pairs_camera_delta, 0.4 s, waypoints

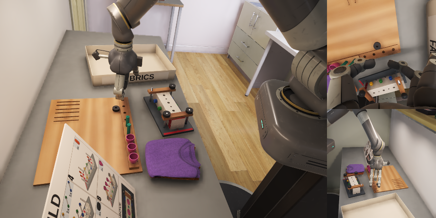R -153 -66 841, -13 76 64, 7 -64 77, 30, tips 0 -28 158, 30 125 157, 0 26 160, -30 124 157. Camera 588, 14 -77 -62

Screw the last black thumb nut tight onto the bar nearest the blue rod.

position x=-28 y=+35 z=+12 rotation rx=+2.3 ry=-14.1 rz=-11.1 grip=+1 thumb thumb_x=+0 thumb_y=+0 thumb_z=-1 index index_x=+0 index_y=+0 index_z=+0 middle middle_x=+0 middle_y=+0 middle_z=+0 ring ring_x=+0 ring_y=-1 ring_z=+0
